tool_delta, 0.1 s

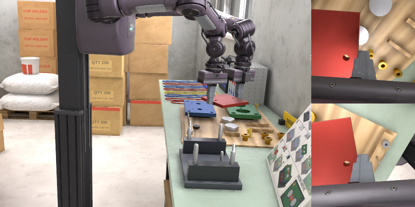R 229 323 1292, -4 100 -1, -90 -4 -43, 0. L 359 322 1361, -3 100 0, 90 3 44, 0. Base. Camera 491, 1 26 97, 100 -3 0

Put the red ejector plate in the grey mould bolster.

R499488494505499501501 L497484500505500502500 B500499498
